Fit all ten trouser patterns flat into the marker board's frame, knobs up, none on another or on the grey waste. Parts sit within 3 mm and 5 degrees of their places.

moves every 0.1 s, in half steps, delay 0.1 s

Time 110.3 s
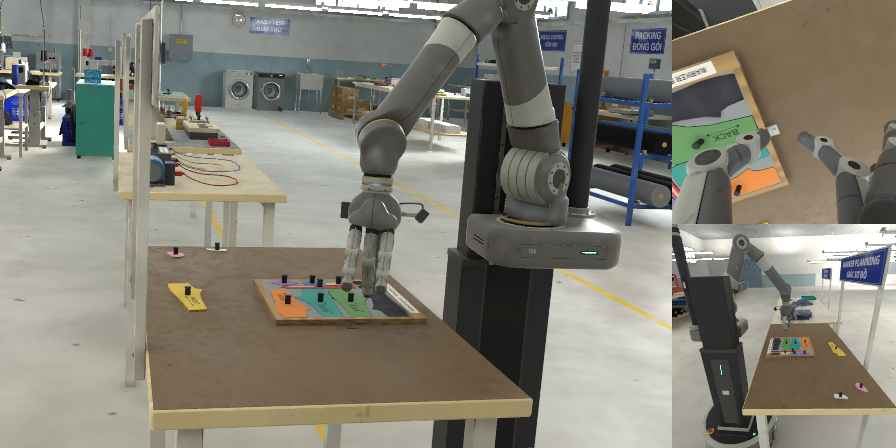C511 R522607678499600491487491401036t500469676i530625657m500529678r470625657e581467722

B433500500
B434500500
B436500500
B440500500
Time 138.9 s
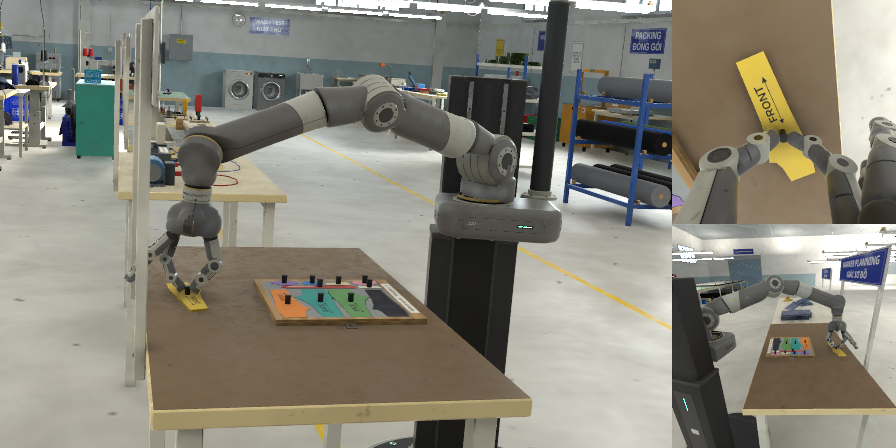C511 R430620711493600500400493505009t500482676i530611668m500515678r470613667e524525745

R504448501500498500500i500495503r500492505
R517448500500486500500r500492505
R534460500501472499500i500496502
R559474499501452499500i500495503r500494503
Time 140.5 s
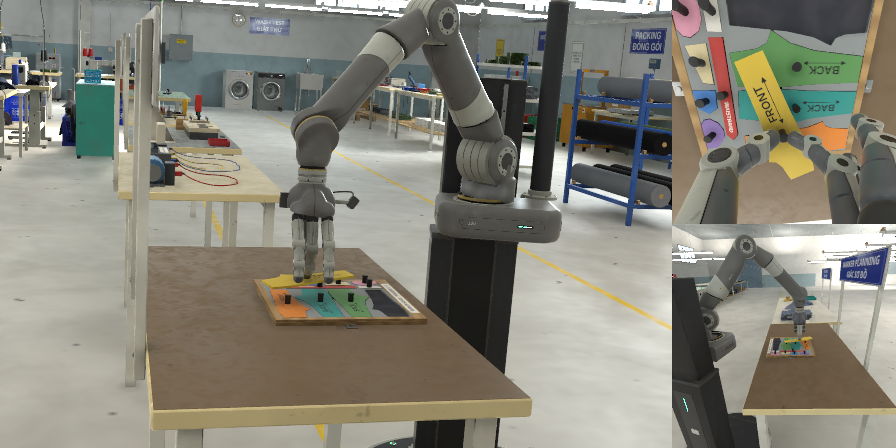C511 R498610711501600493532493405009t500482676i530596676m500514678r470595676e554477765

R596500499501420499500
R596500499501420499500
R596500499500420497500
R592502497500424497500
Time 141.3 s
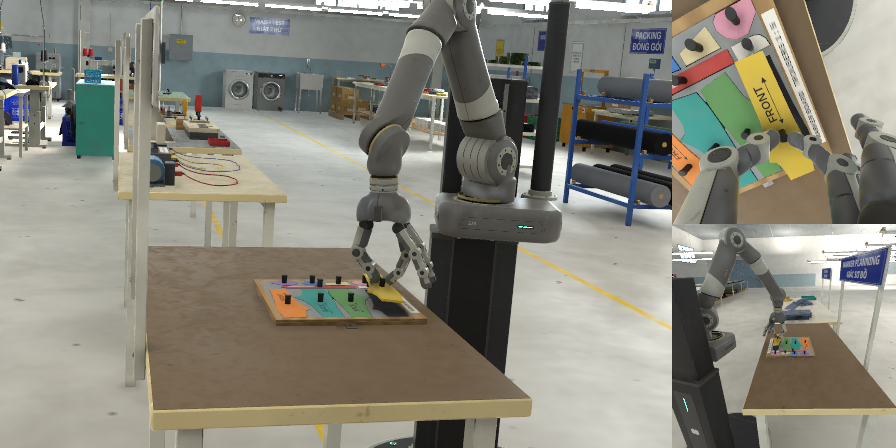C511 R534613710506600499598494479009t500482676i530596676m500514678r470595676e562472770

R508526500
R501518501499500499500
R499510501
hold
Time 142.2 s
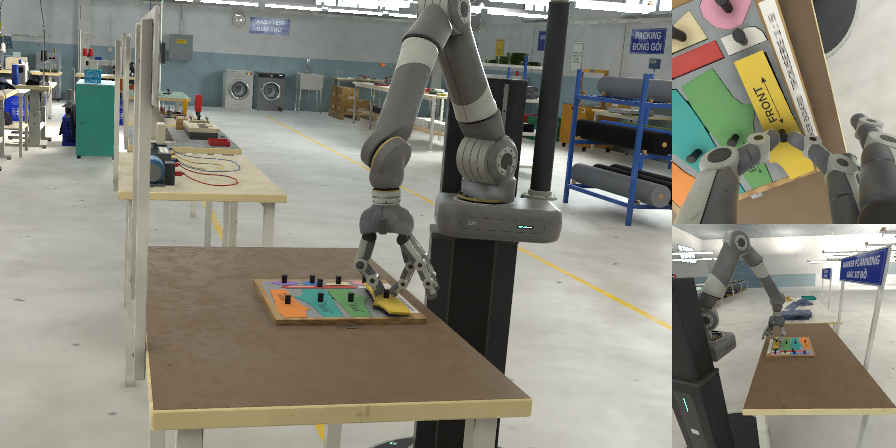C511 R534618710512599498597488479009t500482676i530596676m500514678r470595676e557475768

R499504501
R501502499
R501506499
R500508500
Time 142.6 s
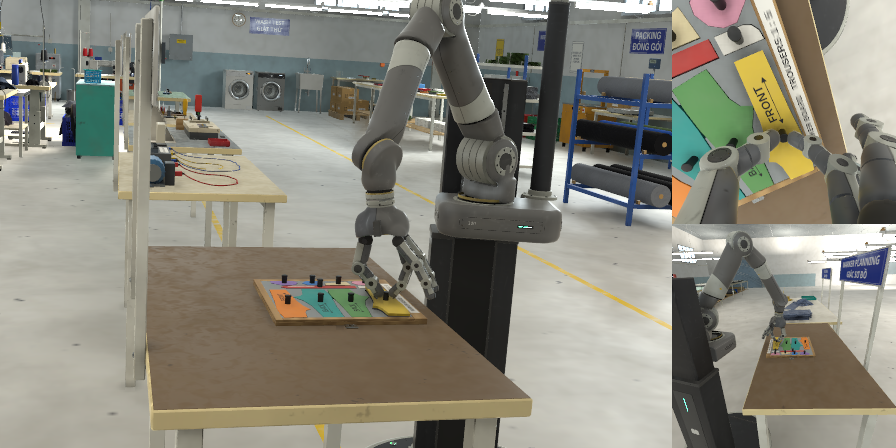C511 R534620710514599497597486479009t500482676i530596676m500514678r470595676e555476768

R499508501
R500506500
R500506500
hold
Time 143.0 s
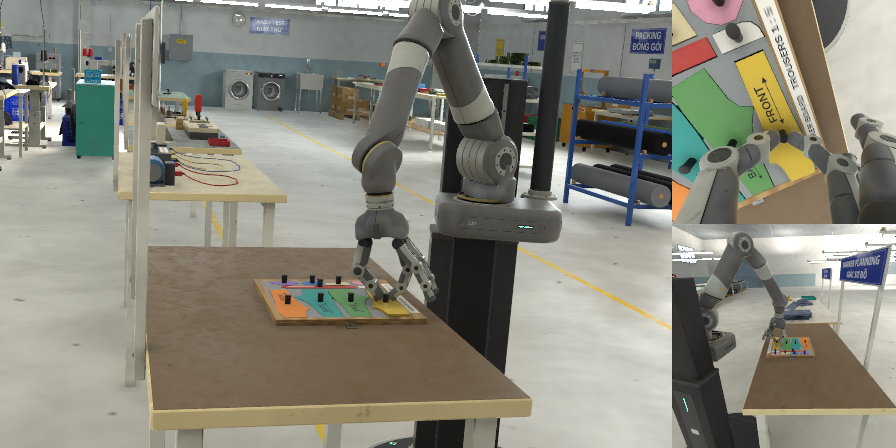C511 R534620710513599497597486479009t500483675i530596676m500515678r470595676e555476767

R501506501
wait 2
R500500503
R501496504500498500500
R501498504
R500500503
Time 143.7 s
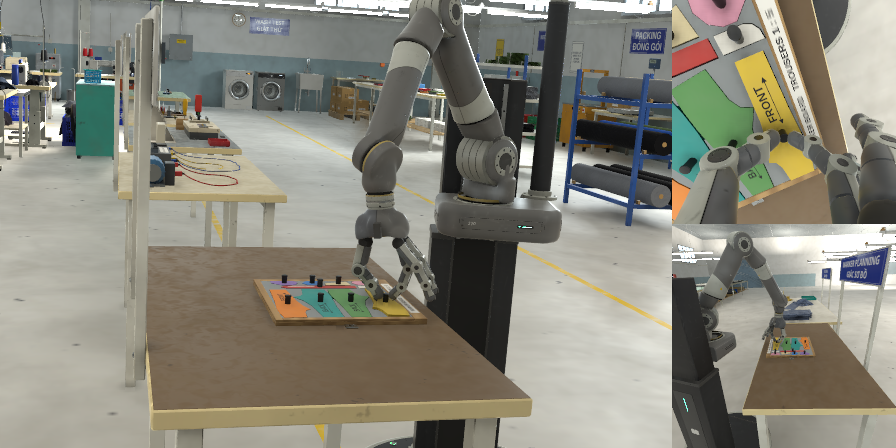C511 R534620710513599497597487480009t500483675i530596676m500515678r470595676e555476768

R500504503
R500504503
R500504500
hold
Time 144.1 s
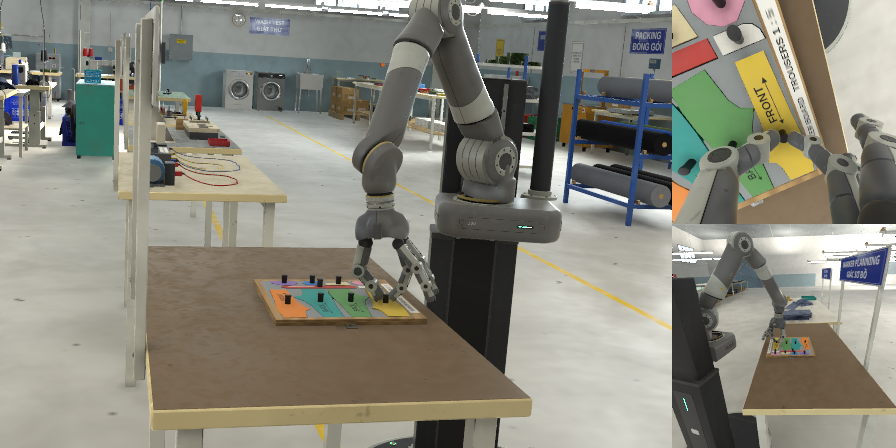C511 R534621710513599497597486480009t500483675i530596676m500515678r470595676e555476768

R500502500
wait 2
R499500499t500503499m500495498
Rt500500501m500499500
R500500500t500498500m500502500
Rt500497500m500503500
Rt500496500m500504500
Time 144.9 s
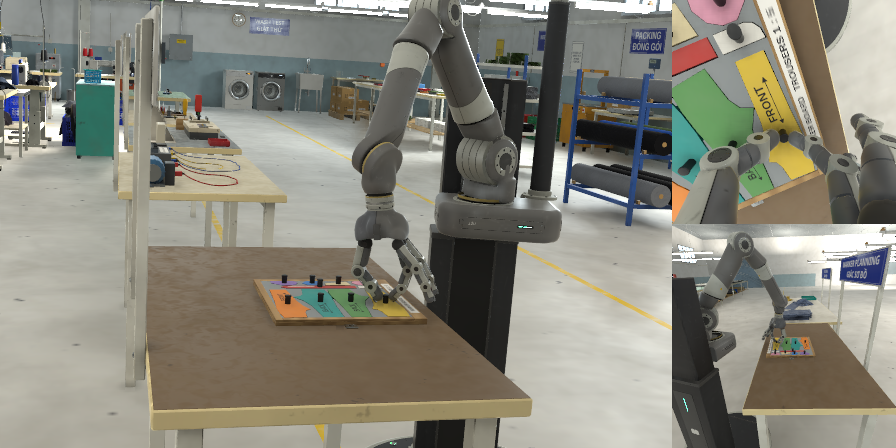C511 R534621710513599497597487480012t500481676i530596676m500516678r470595676e555476768

Rt500491500i500508496m500508500r500508496
R500496500t500485500i500517490m500511500r500517491
R500488500t500484500i500518489r500523486
R500470500t500492500i500516489
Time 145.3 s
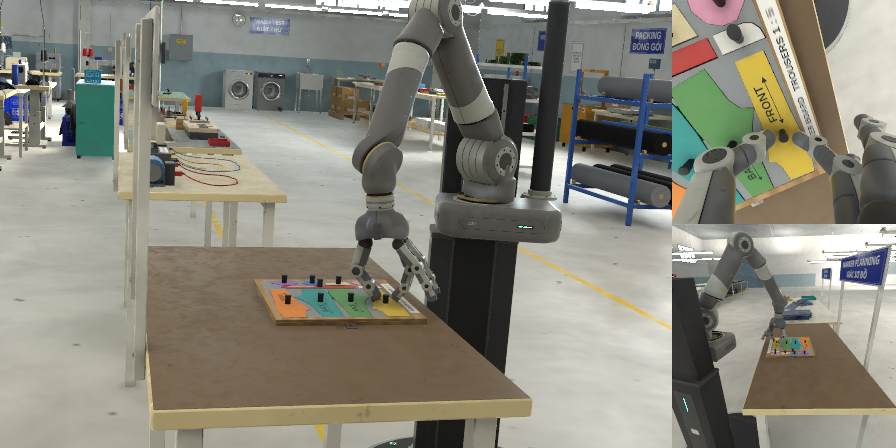C511 R534620710513599497597487480030t500472676i530606671m500525678r470606671e556475768

R500448500t500499500i500514490r500513490
R500432500i500511492r500508493
R500426500i500507494r500506495
R500422500t500502500
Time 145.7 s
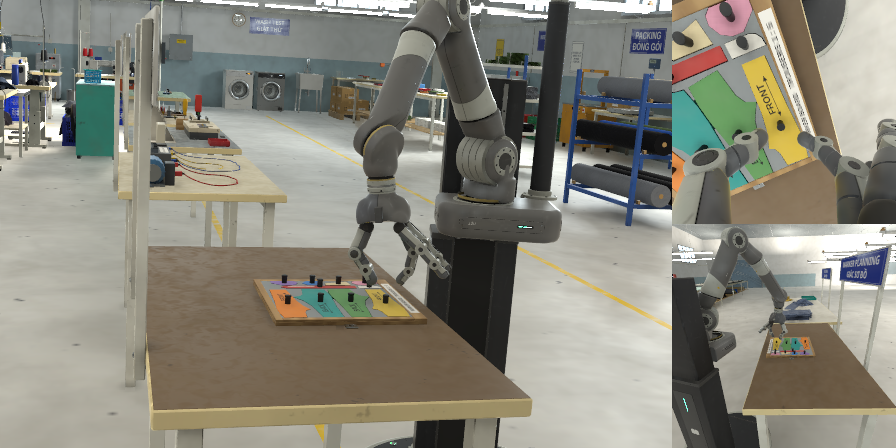C511 R534608710513599497597487480038t500467676i530623658m500529678r470622659e563470774

R501422499t500501500i500502498
R501422499i500503497
R499424499i500503497
R499432499i500505496
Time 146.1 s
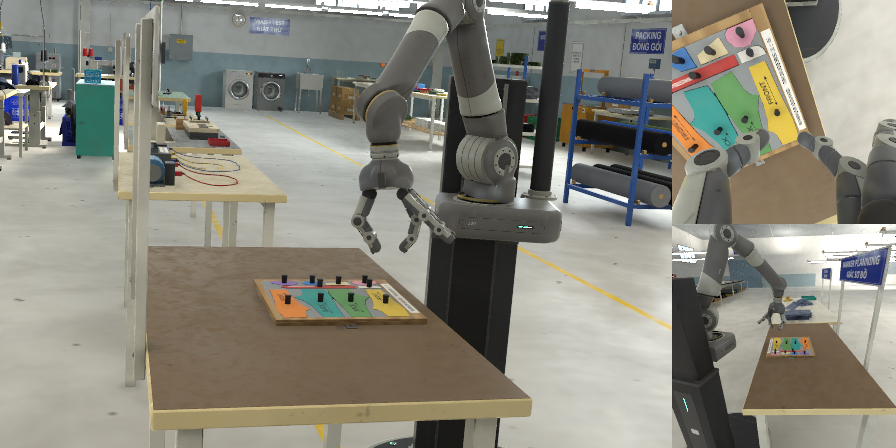C511 R534590710513599497597487480037t500469676i530621660m500529678r470625657e572465781

R500444500
R500464500
R500484500
R499494499i500502498
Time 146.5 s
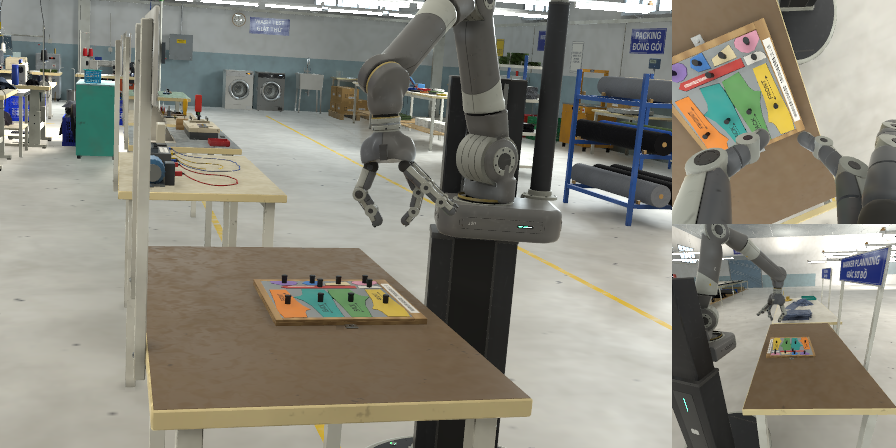C511 R534580710513599497597487480037t500469676i530623658m500529678r470624657e576464783

hold
hold
hold
hold
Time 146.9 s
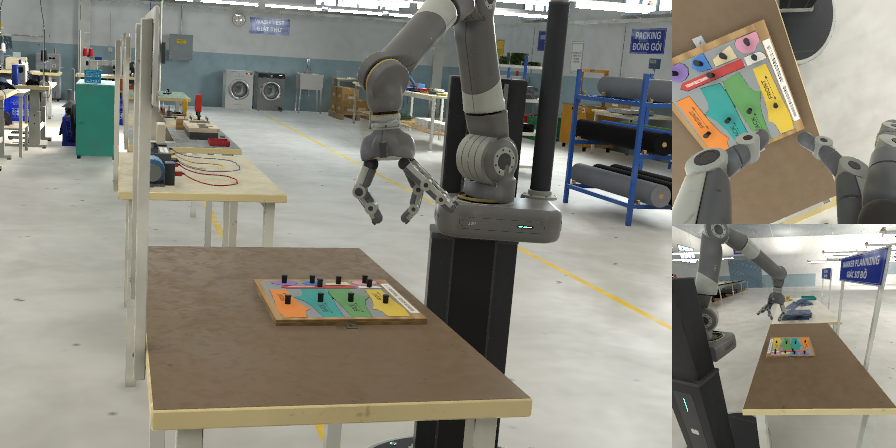C511 R534579710513599497597487480037t500469676i530623659m500529678r470624657e576464783

Ri500503497
hold
hold
hold
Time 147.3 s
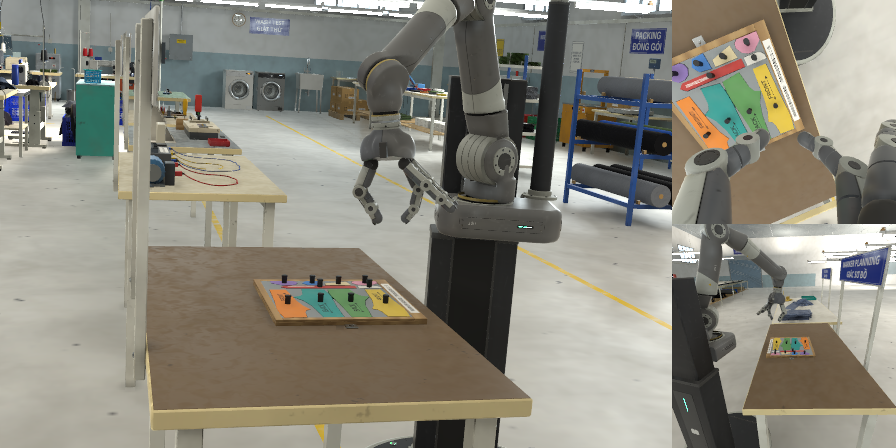C511 R534579710513599497597486480037t500469676i530622659m500529678r470624657e576464783

hold
hold
hold
hold
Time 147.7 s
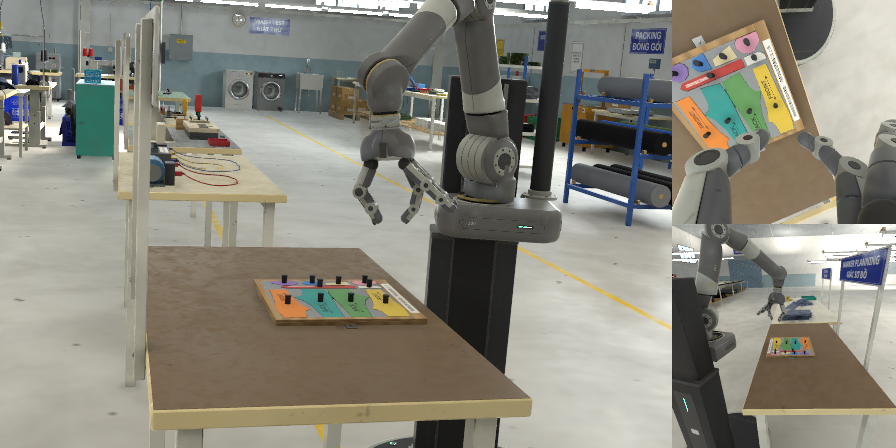C511 R534579710513599497597486480037t500469676i530622659m500529678r470624657e576464783

done
